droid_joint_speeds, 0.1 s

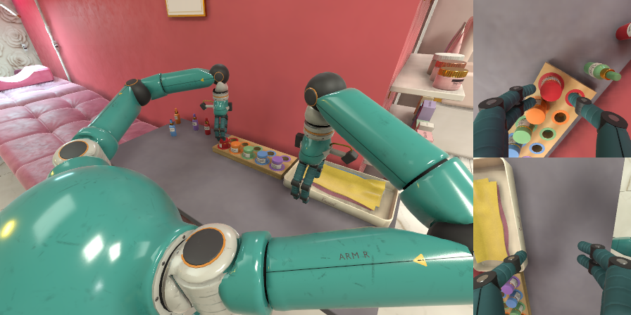R joints 130 93 -58 122 115 -106 -116, 426 -261 143, 9 -1 -100, -100 0 -9, 79, tips 0 -49 146, 12 47 146, -12 47 147. L joints 135 63 -80 83 -75 98 79, 593 171 85, 0 0 -100, 88 47 0, 49, tips 0 34 145, 12 -33 146, -12 -33 147. Torso joints 252. Base. Camera -10 -379 503, 65 52 -55, 61 -79 -2

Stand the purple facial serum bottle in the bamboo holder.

[0.00, 0.00, 0.00, 0.00, 0.00, 0.00, 0.00, 0.38, 0.000, 0.000, 0.000, 0.000, 0.000, 0.000, 0.000, 0.000, 0.000, 0.17, -0.02, 0.06, -0.21, 0.06, 0.23, -0.07, 0.61, 0.000, 0.000, 0.000, 0.000, 0.000, 0.000, 0.000, 0.000, 0.000, 0.000, 0.000, 0.000, 0.00]
